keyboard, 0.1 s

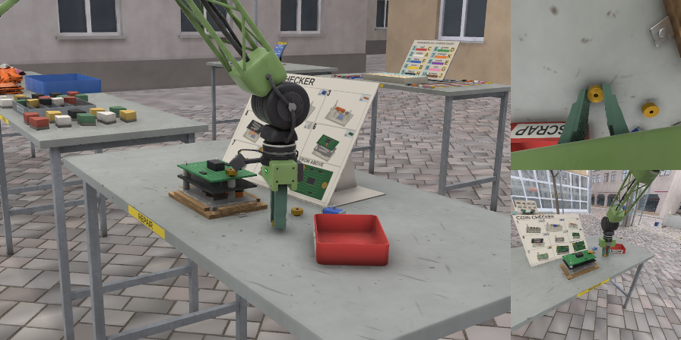R 45 389 1118, 0 100 0, -17 0 99, 23. Base. Camera 1245, 0 24 97, 100 0 0

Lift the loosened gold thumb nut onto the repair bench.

> f1 s1 x10
